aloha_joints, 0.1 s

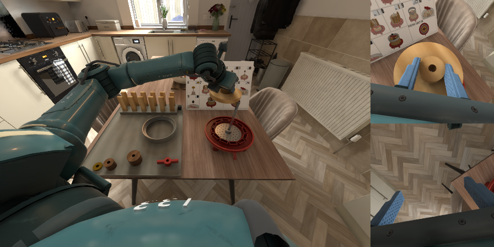R joints -1 117 25 114 -55 98 -147, 327 -352 342, 0 0 -100, 0 100 0, 110. L joints 89 38 -78 105 -126 68 52, 589 87 272, 72 -25 -64, -33 -94 0, 43. Torso joints 332. Base. Head 26 43. Camera 104 36 505, 66 32 -68, 43 -90 0
[1.556, 0.658, -1.363, 1.833, -2.194, 1.186, 0.907, 0.39, -0.021, 2.047, 0.443, 1.993, -0.962, 1.714, -2.561, 1.00, 0.332, 0.000, 0.000, 0.000, 0.449, 0.751]

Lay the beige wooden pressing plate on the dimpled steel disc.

[1.557, 0.539, -1.372, 1.809, -2.248, 1.239, 0.989, 0.30, -0.020, 2.046, 0.443, 1.994, -0.962, 1.714, -2.560, 1.00, 0.332, 0.000, 0.000, 0.000, 0.447, 0.750]
